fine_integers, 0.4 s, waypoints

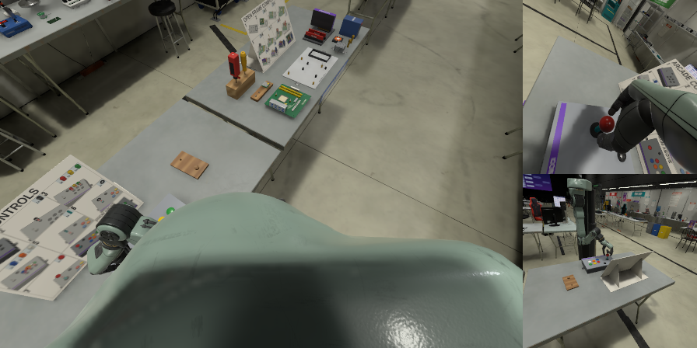R 260 388 916, 0 0 -100, -17 98 0, 28, tips 20 24 149, 19 89 150, 8 52 90, -13 48 80. Base. Camera 92 -18 1616, 44 -14 -89, -30 -95 0
26048,38823,91589,-2742,31288,5,2812,1999,2354,14854,1917,8906,15016,775,5246,8956,-1345,4822,7968,0,0,0

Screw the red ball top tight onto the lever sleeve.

26048,38823,91589,-2738,31284,6,2301,1948,2752,14854,1967,8406,15016,768,5257,8978,-1343,4821,7976,20,0,-12
